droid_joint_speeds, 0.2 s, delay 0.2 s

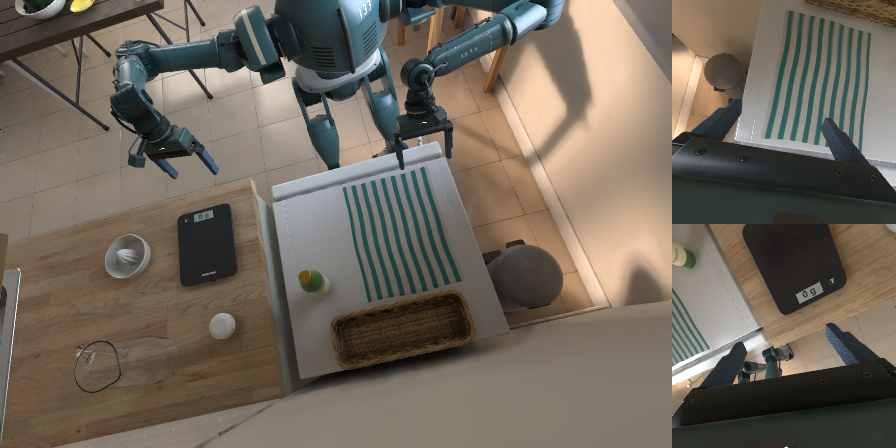R joints 68 106 -41 115 105 -98 34, 310 -480 235, 26 1 -97, -34 -93 -10, 110. L joints 102 37 -97 124 64 -79 -97, 460 84 135, 56 -8 -82, -14 -99 0, 110. Torso joints 350. Base. Camera 836 -147 931, -35 -5 -94, 31 94 -16

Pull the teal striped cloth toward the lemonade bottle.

[0.66, -0.27, -0.53, 0.29, -0.26, 0.03, 0.22, 0.00, 0.00, 0.00, 0.00, 0.00, 0.00, 0.00, 0.00, 0.00, -0.001, 0.000, 0.000, 0.00]
